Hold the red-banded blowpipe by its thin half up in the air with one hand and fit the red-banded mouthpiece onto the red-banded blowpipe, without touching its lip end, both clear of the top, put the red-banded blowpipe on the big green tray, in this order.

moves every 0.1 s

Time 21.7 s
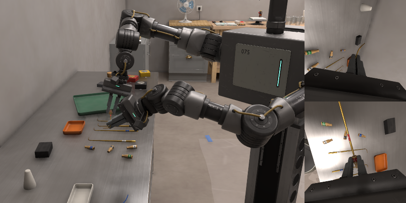C521 R459622537473595483404472492013e480540606 L464615495417552521448415505002e578596452

hold
hold
hold
R502500498
hold
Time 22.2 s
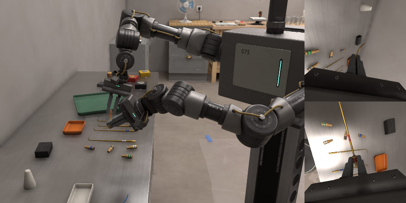C521 R459622536473595483404472492013e480540606 L464615495417552521448415505002e578596452

R503499498
hold
hold
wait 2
R501499499
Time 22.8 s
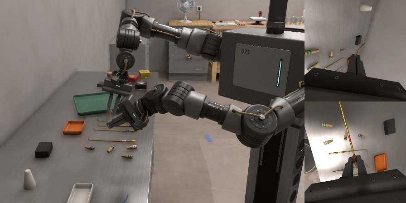C521 R460621536473595483404472492013e480540606 L464615495417552521448415505002e578596452

R502499498
R502498497
R503499497
R502499496
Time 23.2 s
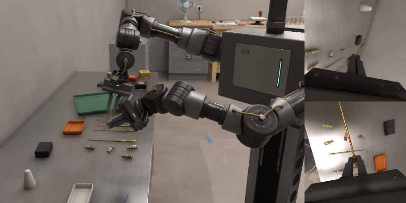C521 R460621535473595483404472492013e480540605 L464615495417552521448415505002e578596452

R502500497
R502500498
hold
hold
R503500497
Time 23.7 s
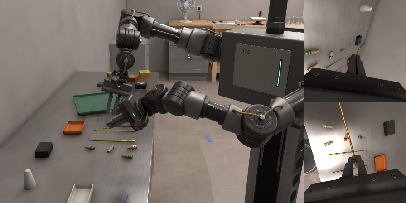C521 R460621535473595483404472492013e480539604 L464615495417552521447415505002e578596451

R503499494
R503499492
R503498491
R503499491
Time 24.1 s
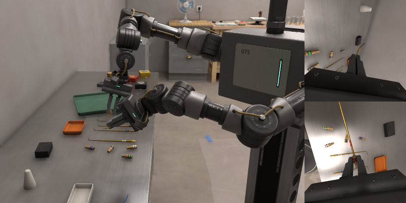C521 R460620532473595483404472492013e479539602 L464615494417552521447415505002e579596451

R504499491
R504498490
R504498489
hold
